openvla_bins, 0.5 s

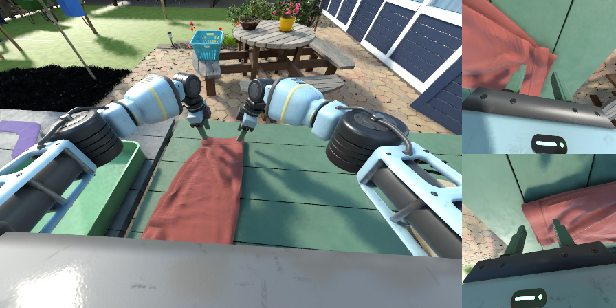R 39 -88 657, -30 56 77, -8 79 -61, 54. L -107 -96 661, 18 62 76, 8 -78 62, 52. Base. Head 3 52. Camera 1342, 0 -62 -79

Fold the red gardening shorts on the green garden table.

126 137 139 128 128 128 125 128 138 139 126 128 128 120 128 128 128 128 128
